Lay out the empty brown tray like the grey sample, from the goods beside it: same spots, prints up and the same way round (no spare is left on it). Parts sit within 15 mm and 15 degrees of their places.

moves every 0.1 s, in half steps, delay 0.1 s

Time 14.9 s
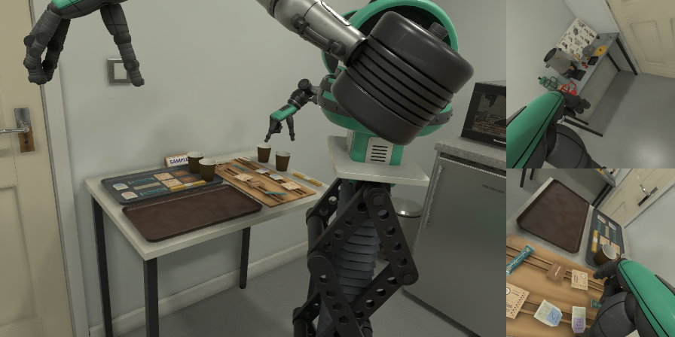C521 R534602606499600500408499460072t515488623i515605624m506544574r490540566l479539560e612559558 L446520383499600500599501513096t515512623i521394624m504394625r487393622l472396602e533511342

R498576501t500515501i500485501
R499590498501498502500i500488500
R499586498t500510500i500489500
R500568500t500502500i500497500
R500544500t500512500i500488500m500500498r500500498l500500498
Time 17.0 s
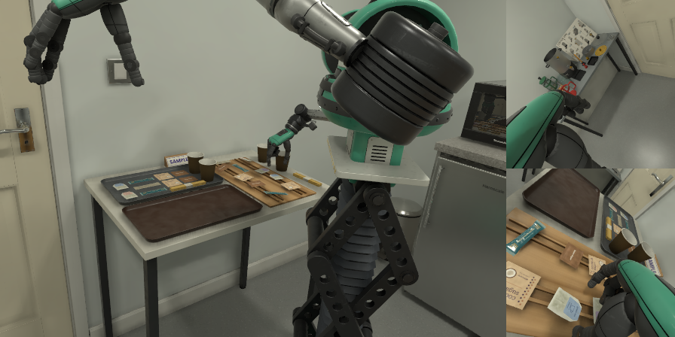C521 R534627606499600500409499459039t514510625i520584626m506544574r490540566l478539560e607565555 L446520383499600500599501513096t515512623i521394624m504394625r487393622l472396602e533511342

hold
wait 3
R501510487500506500500
R501522476500510500500
R501542476500514500500
R501552487500512500500
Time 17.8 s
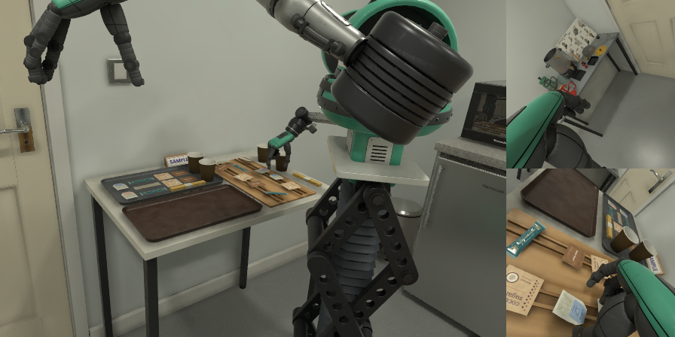C521 R534629604499600500407499462039t514510625i521584626m506544574r490540566l478539560e608566553 L446520383499600500599501513096t515512623i521394624m504394625r487393622l472396602e533511342

R500550494500508500500
R499536498
R500520500
hold
R500500500500500500500
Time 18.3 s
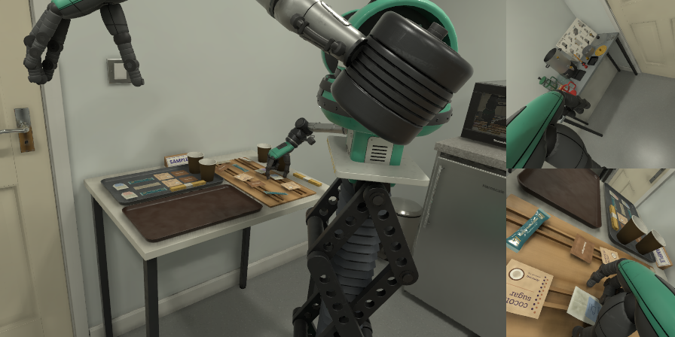C521 R534639602499600500405499468039t514510625i521584626m506544574r490540566l478539560e606569550 L446520383499600500599501513096t515512623i521394624m504394625r487393622l472396602e533511342

R500498500
hold
hold
R500504500
hold
hold
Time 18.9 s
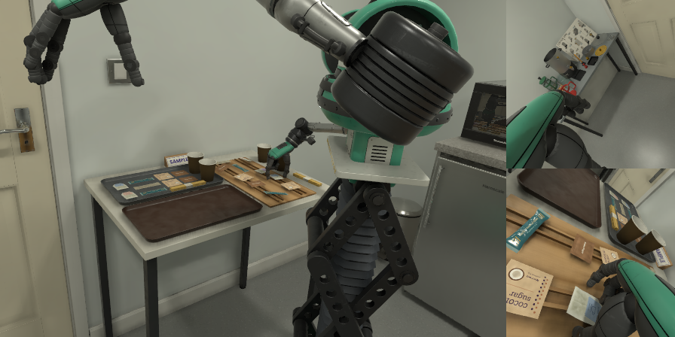C521 R534639602499600500405499468039t514510625i521584626m506544574r490540566l478539560e606569550 L446520383499600500599501513096t515512623i521394624m504394625r487393622l472396602e533511342

hold
R500502500
R500504500
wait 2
R501500502
R501496502t500499500
